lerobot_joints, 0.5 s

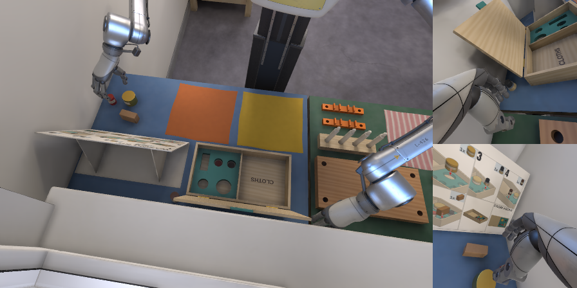R joints -17 60 -9 121 21 -61 58, 453 -521 152, 0 0 -100, 92 -38 0, 74, tips 11 6 134, 25 96 136, 6 96 135, -11 97 131. L joints 41 62 -69 93 70 -25 -7, 649 328 96, 8 1 -100, -69 73 -5, 41, tips 14 -22 134, 25 -79 135, 6 -80 135, -11 -81 131. Torso joints 882. Base. Camera 876 33 926, -39 -14 -91, -34 94 1
{"right_j1.pos": -16.6, "right_j2.pos": 59.8, "right_j3.pos": -9.1, "right_j4.pos": 120.9, "right_j5.pos": 20.9, "right_j6.pos": -61.2, "right_j7.pos": 58.0, "right_grip.pos": 71, "right_thumb_x.pos": 11.3, "right_thumb_y.pos": 6.2, "right_thumb_z.pos": 133.7, "right_index_x.pos": 24.7, "right_index_y.pos": 96.1, "right_index_z.pos": 135.6, "right_middle_x.pos": 6.4, "right_middle_y.pos": 95.8, "right_middle_z.pos": 135.2, "right_ring_x.pos": -11.2, "right_ring_y.pos": 96.8, "right_ring_z.pos": 131.3, "left_j1.pos": 41.1, "left_j2.pos": 62.3, "left_j3.pos": -68.6, "left_j4.pos": 93.2, "left_j5.pos": 70.4, "left_j6.pos": -25.0, "left_j7.pos": -7.4, "left_grip.pos": 40, "left_thumb_x.pos": 13.9, "left_thumb_y.pos": -21.9, "left_thumb_z.pos": 133.5, "left_index_x.pos": 24.6, "left_index_y.pos": -78.8, "left_index_z.pos": 135.5, "left_middle_x.pos": 6.4, "left_middle_y.pos": -79.9, "left_middle_z.pos": 135.2, "left_ring_x.pos": -11.2, "left_ring_y.pos": -80.6, "left_ring_z.pos": 131.3, "t1.pos": 882.2, "forward.pos": 0.0, "left.pos": 0.0, "turn_left.pos": 0.0}

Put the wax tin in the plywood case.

{"right_j1.pos": -24.2, "right_j2.pos": 55.4, "right_j3.pos": -9.9, "right_j4.pos": 115.8, "right_j5.pos": 15.6, "right_j6.pos": -49.1, "right_j7.pos": 53.3, "right_grip.pos": 71, "right_thumb_x.pos": 11.4, "right_thumb_y.pos": 5.8, "right_thumb_z.pos": 133.7, "right_index_x.pos": 24.7, "right_index_y.pos": 96.3, "right_index_z.pos": 135.6, "right_middle_x.pos": 6.4, "right_middle_y.pos": 96.4, "right_middle_z.pos": 135.3, "right_ring_x.pos": -11.3, "right_ring_y.pos": 96.4, "right_ring_z.pos": 131.3, "left_j1.pos": 45.7, "left_j2.pos": 53.8, "left_j3.pos": -60.5, "left_j4.pos": 70.2, "left_j5.pos": 110.3, "left_j6.pos": -41.8, "left_j7.pos": -66.0, "left_grip.pos": 41, "left_thumb_x.pos": 13.8, "left_thumb_y.pos": -21.3, "left_thumb_z.pos": 133.8, "left_index_x.pos": 24.7, "left_index_y.pos": -79.5, "left_index_z.pos": 135.6, "left_middle_x.pos": 6.4, "left_middle_y.pos": -79.9, "left_middle_z.pos": 135.3, "left_ring_x.pos": -11.2, "left_ring_y.pos": -80.7, "left_ring_z.pos": 131.3, "t1.pos": 882.3, "forward.pos": -0.1, "left.pos": 0.0, "turn_left.pos": 0.0}
